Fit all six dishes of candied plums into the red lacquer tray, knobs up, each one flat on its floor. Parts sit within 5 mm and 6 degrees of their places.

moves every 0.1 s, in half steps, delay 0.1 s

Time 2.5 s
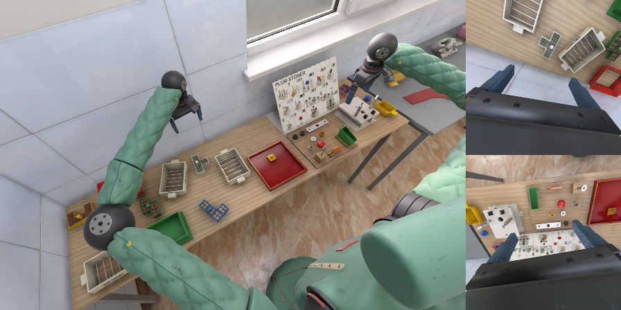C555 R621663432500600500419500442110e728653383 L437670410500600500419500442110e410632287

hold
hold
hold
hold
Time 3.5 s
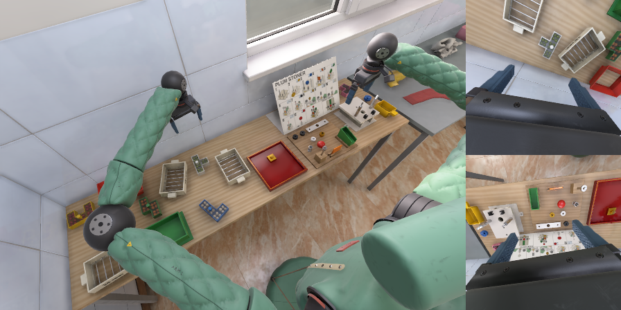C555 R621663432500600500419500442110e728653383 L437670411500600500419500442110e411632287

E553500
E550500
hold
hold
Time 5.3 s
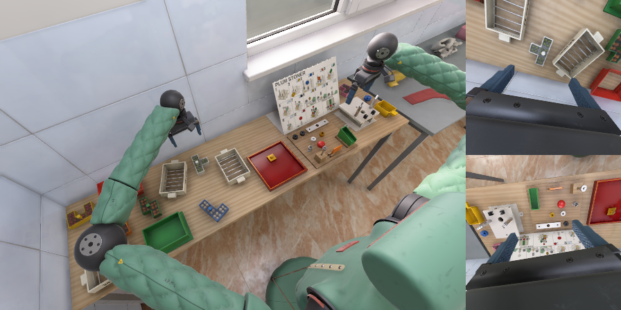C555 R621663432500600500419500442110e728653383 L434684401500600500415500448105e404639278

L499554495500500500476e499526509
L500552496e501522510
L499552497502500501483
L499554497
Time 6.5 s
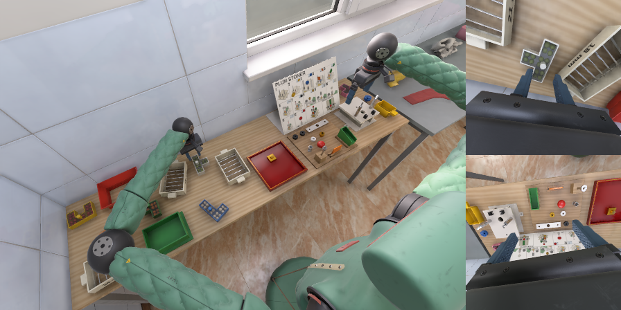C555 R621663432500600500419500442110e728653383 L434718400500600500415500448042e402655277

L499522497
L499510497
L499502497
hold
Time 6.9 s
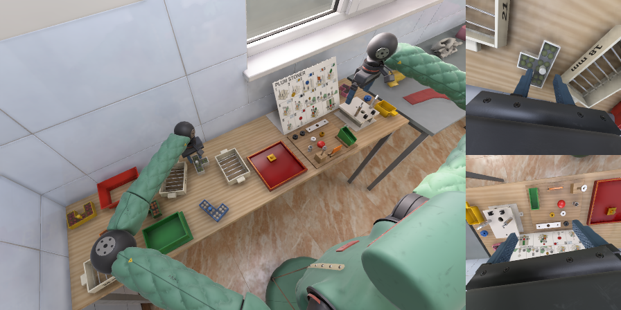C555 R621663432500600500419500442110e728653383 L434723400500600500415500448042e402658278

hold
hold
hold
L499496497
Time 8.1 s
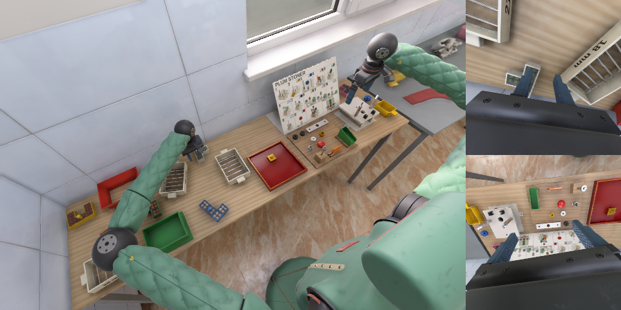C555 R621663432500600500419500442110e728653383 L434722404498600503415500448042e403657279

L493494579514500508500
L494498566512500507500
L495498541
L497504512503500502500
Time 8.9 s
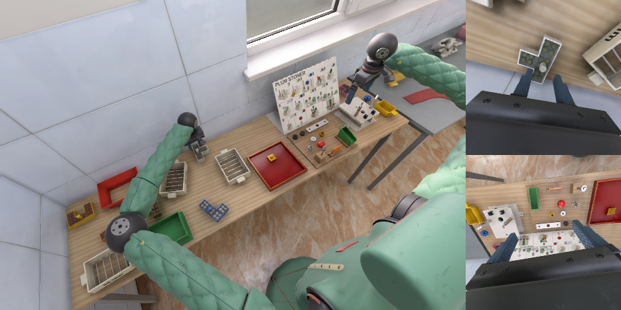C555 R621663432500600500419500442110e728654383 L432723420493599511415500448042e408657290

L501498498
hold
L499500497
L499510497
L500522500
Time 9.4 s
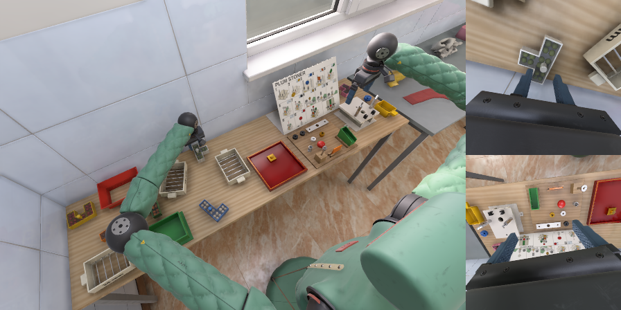C555 R621663432500600500419500442110e728654383 L432723421493599511415500448042e408657291

L502532501
L500532500502500501500
L501526498
L500518496501500498460
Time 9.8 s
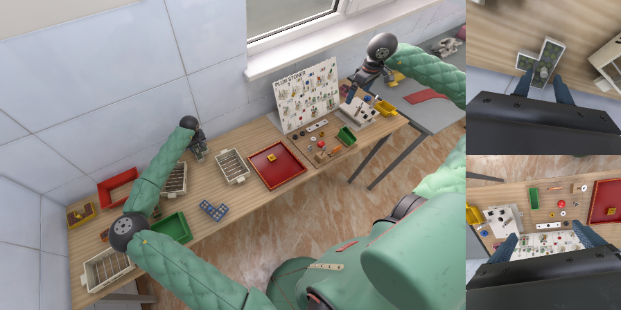C555 R621663432500600500419500442110e728654383 L432729421493599512415500448042e409660291

L499506497501500498460
L499500497500500500460
hold
L501494498
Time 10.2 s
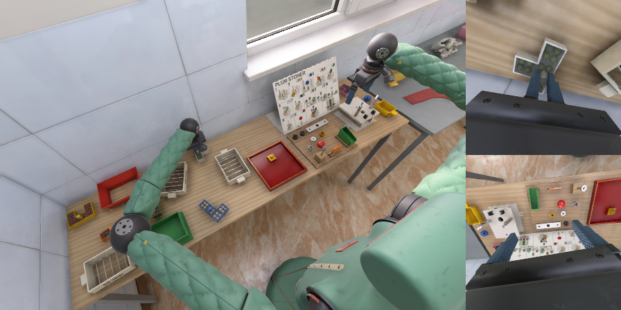C555 R621663432500600500419500442110e728654383 L432732421493599512415500448015e409662291

L500478496
L501458494
L504438489
L512428484
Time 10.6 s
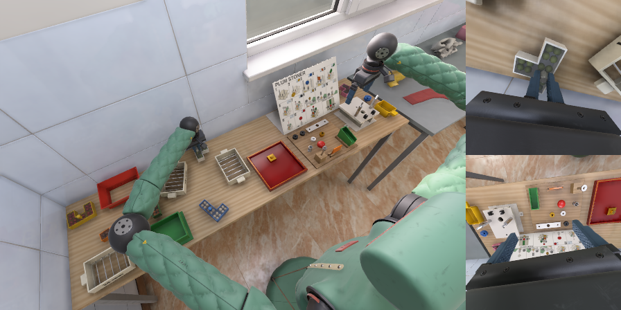C555 R621663432500600500419500442110e728654383 L432728421493599512415500448015e408660291

L525426480
L541430477500498500500
L565442471
L588450463500498500500e506474506
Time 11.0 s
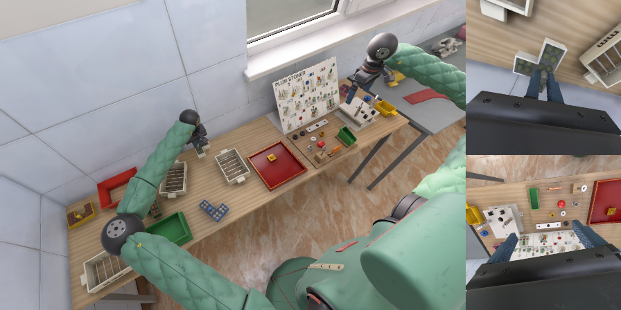C555 R621663432500600500419500442110e728654383 L438714417493599512415500448015e408653288

L605466454500498500500e506478506
L618472448501496498500e509480512
L623484444
L626490441498498499500
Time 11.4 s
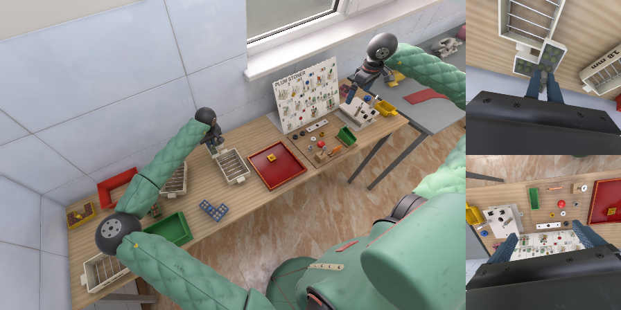C555 R621663432500600500419500442110e728654383 L459706409492599512416500446015e408647288

L627496440498498499500
L624500442500496500500
L627506440e526496543
L627510440500496500500e531498550
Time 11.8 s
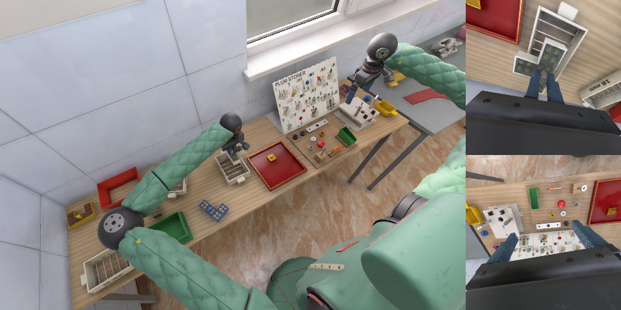C555 R621663432500600500419500442110e728653383 L485706397492599512417500444015e410645291

L627518440e533504554
L622526441499498497500e538514559
L605530450499498497500e537518556
L581532459e534520550
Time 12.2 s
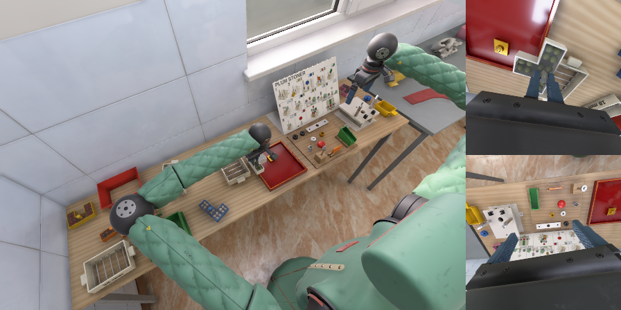C555 R621663432500600500419500442110e728653384 L511710385491599512418500442015e416644301

L556534470e526524538
L532530481e516520523
L511524493
L502518497
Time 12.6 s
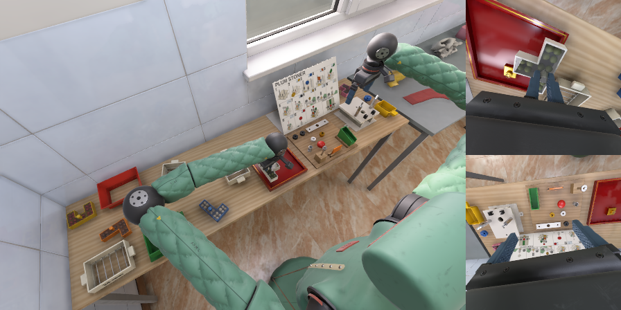C555 R621663432500600500419500442110e728653384 L524717379492599511419500442015e421647308

L501510498
hold
L499500497
hold
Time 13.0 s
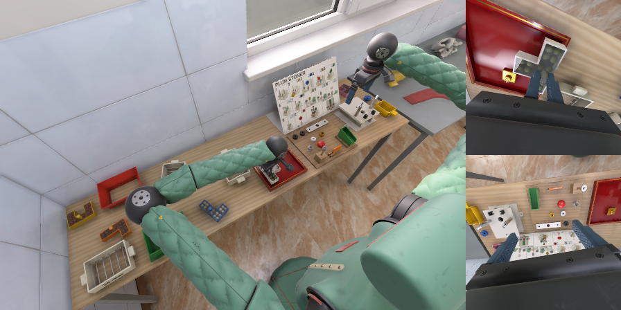C555 R621663432500600500419500442110e728654384 L524720379492599511419500442015e421649309

L499498497500498500500
hold
hold
L499498497
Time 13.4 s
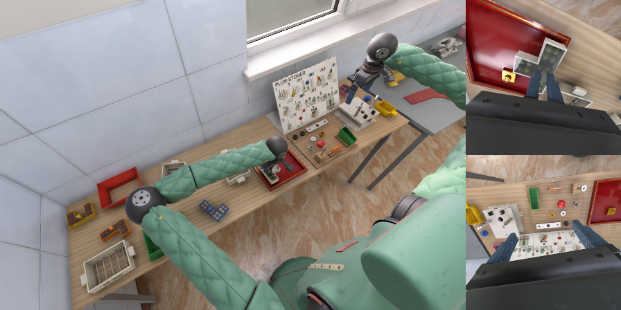C555 R621663432500600500419500442110e728654384 L524721379492599511419500441015e421649309

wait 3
L499500497500502500500
L499502497
L500506500
L501506498
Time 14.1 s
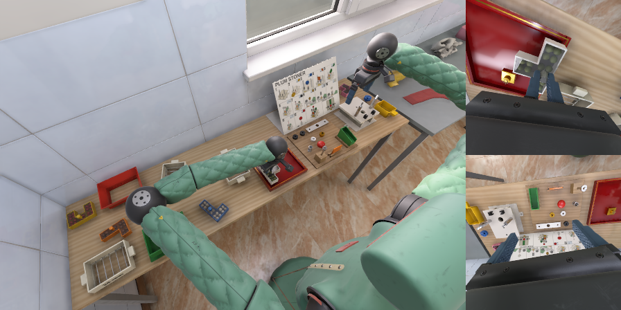C555 R621663432500600500419500442110e728654384 L524722379492599511419500442015e421650309

L499508497
L499506497
L499508497
L499508497
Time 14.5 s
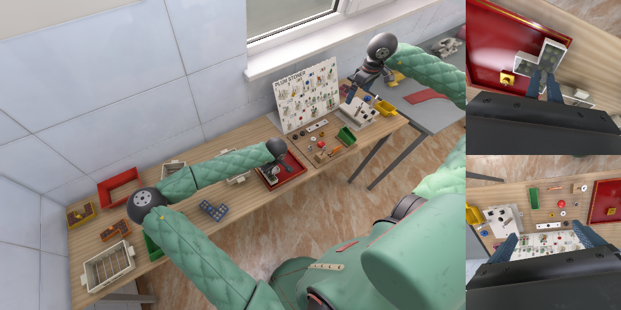C555 R621663432500600500419500442110e728654384 L524724379492599511419500442015e421651309

L499508497
L501506498
L501506498
L499508497
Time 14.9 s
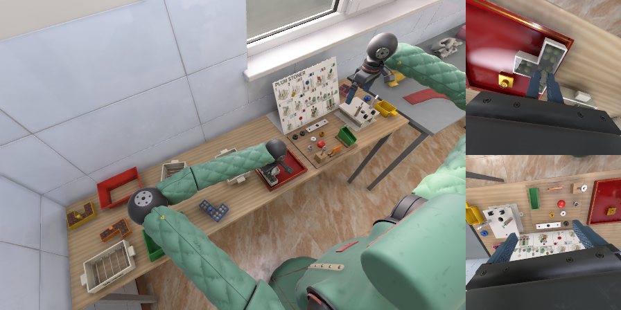C555 R621663432500600500419500442110e728654384 L524726379492599511419500442015e421652309

L499508497
L499508497
L499506497
L499506497
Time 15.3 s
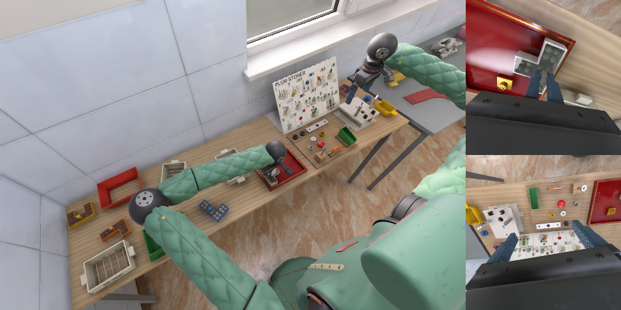C555 R621663432500600500419500442110e728654384 L524728379492599511419500442015e421654309

L499506497
L499506497
hold
hold
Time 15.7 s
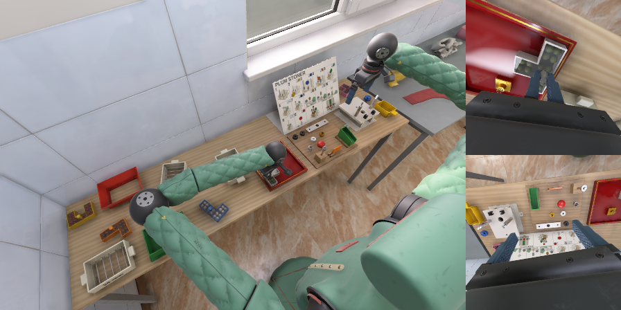C555 R621663432500600500419500442110e728654384 L524730379492599511419500442015e421655309

L499496497
hold
hold
hold
L499498497500500500516
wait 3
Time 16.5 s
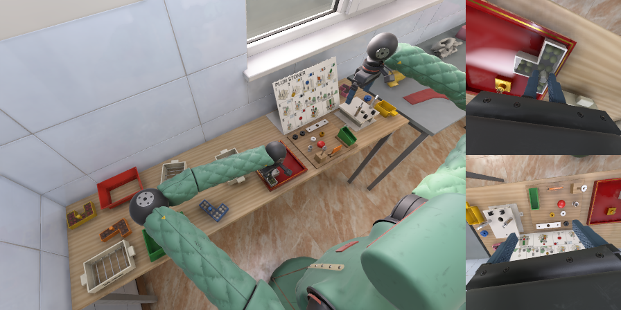C555 R621663432500600500419500442110e728654384 L524730379492599511419500442030e421655309

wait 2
L501490498
L499476497
L494460494500496500500
L482450487500490500500
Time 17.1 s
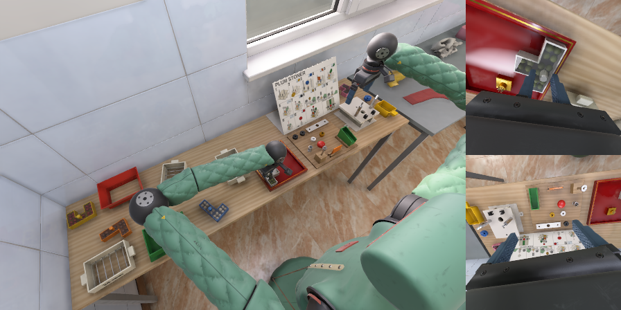C555 R621663432500600500419500442110e728654384 L524728379492599511419500442031e421654309

L467448476499482497500
L445454463499470497500
L422460450498458496506
L407468441496450495500e445488411
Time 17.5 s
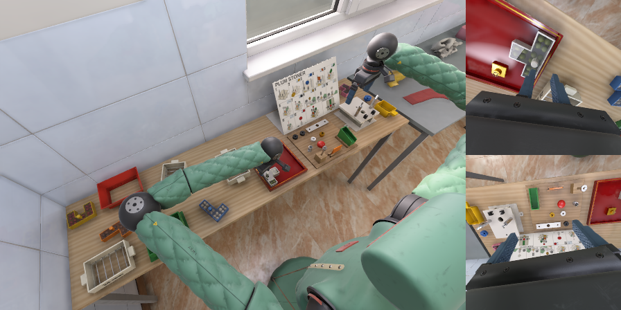C555 R621663432500600500419500442110e728654384 L517719375492599510427501432031e416649302

L397476434496444495511
L392484431496440495500
L396490433496442495500
L395498434497442494500e454512383
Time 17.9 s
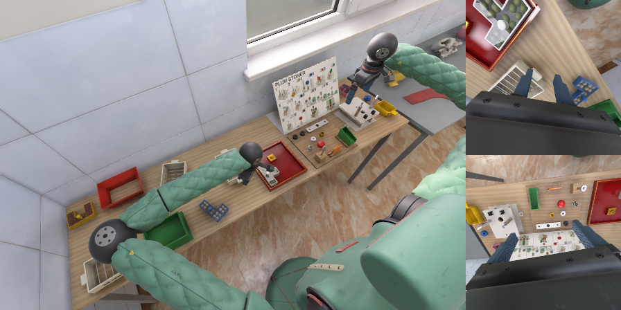C555 R621663432500600500419500442110e728654384 L497714362493600504459501409042e404648279

L395504434499442495500e461512380
L396510433499442495500e464520375
L396516433500442496500e471524375
L405518440500448496500e481520389
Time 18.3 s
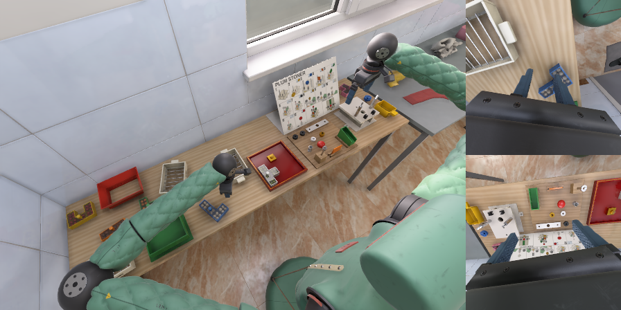C555 R621663432500600500419500442110e728654384 L475715349496600500500500400042e395650253

L422520450500458496500
L443518462499468497500
L463520476501478498500
L482518487
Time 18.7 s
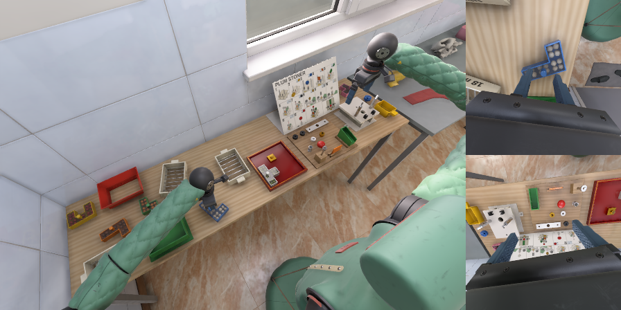C555 R621663432500600500419500442110e728654384 L458719338500600500532500405042e392654231

L492516493500496500500
L499512497
L501508498
L499502497
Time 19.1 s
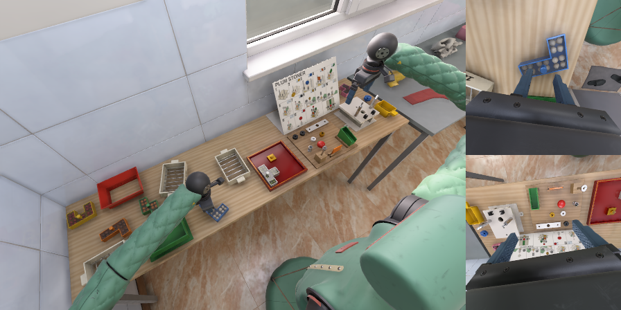C555 R621663432500600500419500442110e728654384 L455723337500600500537500407042e392657228

hold
L499498497
hold
hold
L501510498
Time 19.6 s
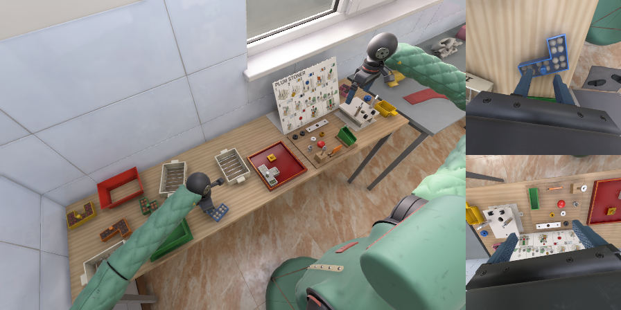C555 R621663432500600500419500442110e728654384 L455724337500600500537500407042e392657228

L501522498
L501532498
L499532497
L499526497
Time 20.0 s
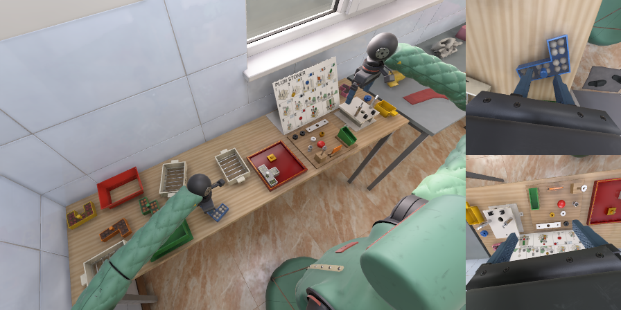C555 R621663432500600500419500442110e728654384 L456728337500600500537500407042e391659229

L499516497500500500460
L501506498500502500460e499500509
L501500498502502501460e501496510
L498498499502500501474
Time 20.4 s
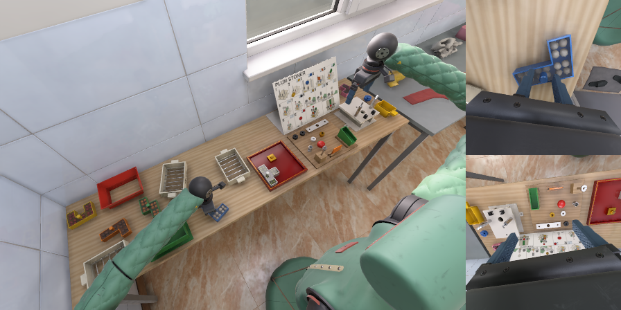C555 R621663432500600500419500442110e728654384 L456732337500600500536500407026e391661230

L499500497
hold
R499498497 L499496497
R504506505500504500500 L499480497
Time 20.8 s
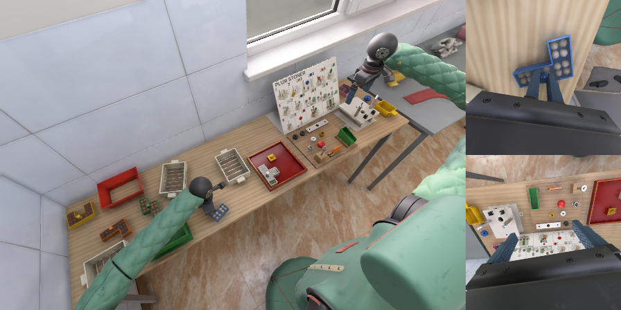C555 R621663432500600500419500442110e728654384 L456732337500600500536500407015e391660229

R511516518500508500500 L499460497
R523526541500516500500 L501440498
R535534564500524500500 L503428499
R546542589500534500500 L509428508500508500500e501470514
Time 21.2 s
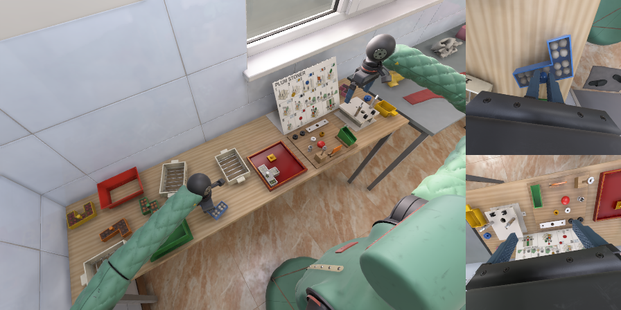C555 R624667439500600499414500449110e728656383 L456723337500600501536501407015e392658229

R553546607503542499483 L518432520500518500500e503468534
R559550617503546499500 L537446540498532499500e507474569
R560552620503546499466 L552456558498546499500e510478594
R561552626503546499500 L570466580500562500500e518480624
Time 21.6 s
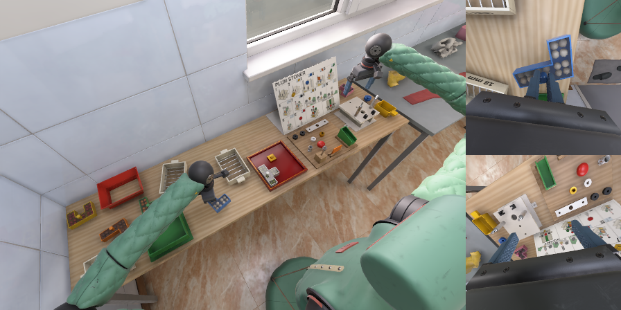C555 R636678461500600499403500476096e729658383 L461711343500600500520500402015e392651235

R561552623503546499474 L581472591502570501500e527486638
R560552620502546501500 L585482593501574498500e534492640
R562552621503548499483 L587486597501578498500e542498642
R560550620503548499500 L585492596503576499500e550500637
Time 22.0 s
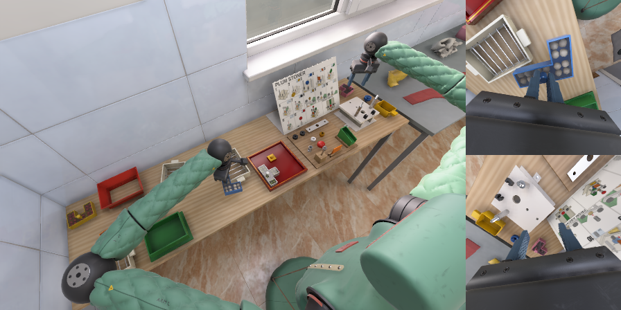C555 R649690488499600499400499509049e725654387 L478706363500600499470499405015e397647261

R560552623503548499500 L589496598502576501500
R560550620503546499500 L585500596500576500500
R557550616503544499500 L585506596501576498500
R550550605503540499500 L587514597503576499500e571520620
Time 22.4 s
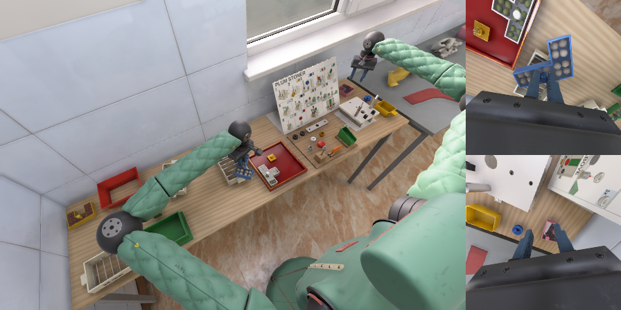C555 R662703514500600499409500542042e715646396 L496706384500600499423499436015e408647288

R540548586503534499500 L585522593503574499500e575522613
R530546559503524499500e428520556 L578528585502568501500
R518544536503516499500e451538536 L566532573502558501500
R508544514e468544528 L547534550502542501500
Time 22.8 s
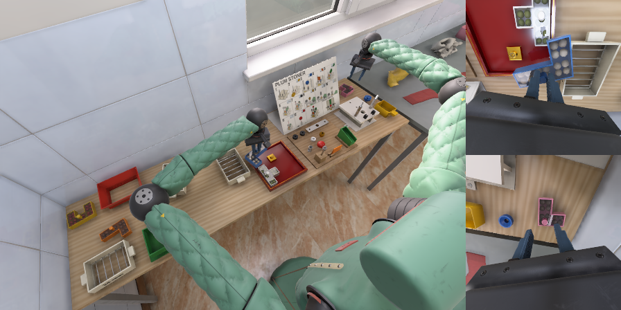C555 R670714530500600499421500561042e701644406 L513712403500600500402500481015e423651311

R500536500e478536517 L527532529501526498500
R499526495e479526516 L511528513501514498500
R498516496e477522516 L502520504
R498508496e475516520 L499512497
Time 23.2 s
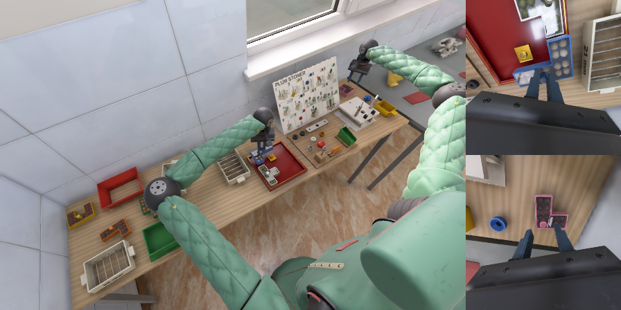C555 R670722532500600500422500562042e700651408 L519719410500600500400500499015e430656319

L499506497
hold
L499500497
hold
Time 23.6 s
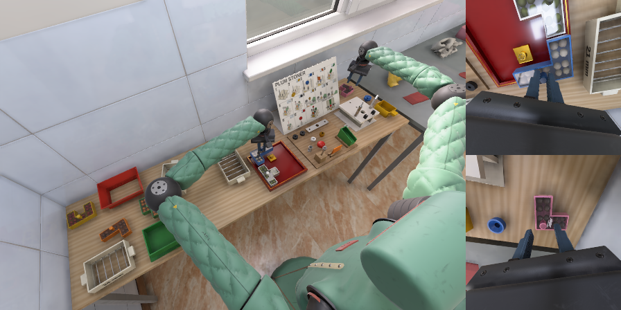C555 R670723532500600500422500562042e700652408 L519721410500600500400500499015e430657320

hold
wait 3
R499492495
R500490493
hold
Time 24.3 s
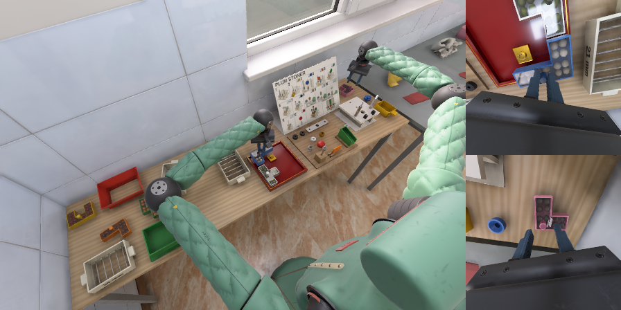C555 R670723531500600500422500562042e700652408 L519721410500600500400500499015e430657319

hold
L499496497
hold
L499498497
L499500497
L499504497
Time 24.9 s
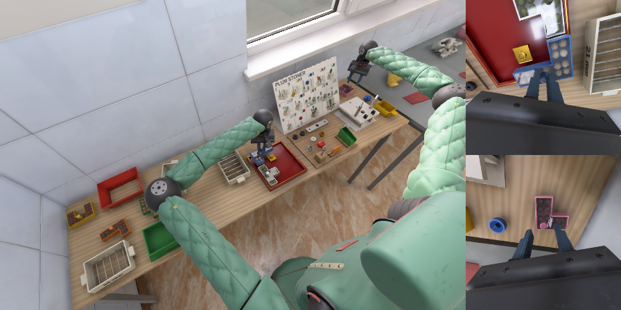C555 R670723531500600500422500562042e701652408 L519721410500600500400500499015e430657319

L499506497
L499506497
L499506497
L499506497
